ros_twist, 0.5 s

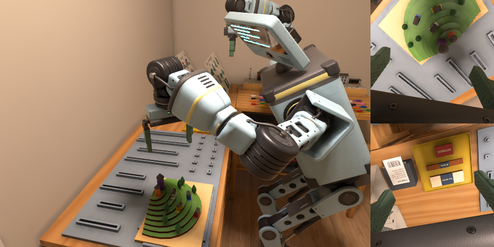R 352 -251 395, 0 0 -100, 0 100 0, 110. L 478 442 265, 0 0 -100, 82 57 0, 110. Base. Camera 288 1016 635, 21 -86 -46, -97 -23 -2

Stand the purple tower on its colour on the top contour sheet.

finished: true
